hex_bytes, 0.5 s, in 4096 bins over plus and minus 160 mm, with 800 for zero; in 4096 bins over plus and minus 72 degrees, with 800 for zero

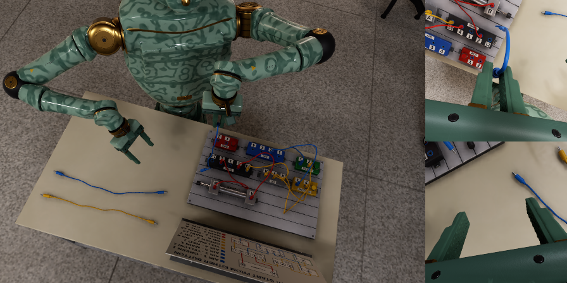R -156 1081 450, 51 81 -29, -50 1 -87, 72. L 94 868 467, -1 99 -12, -100 0 5, 10. Base. Camera 2083, 8 90 42, 100 -9 0

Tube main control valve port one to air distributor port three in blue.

85F7D4AAF798800895589A9BC256268557FF539FDF800800800
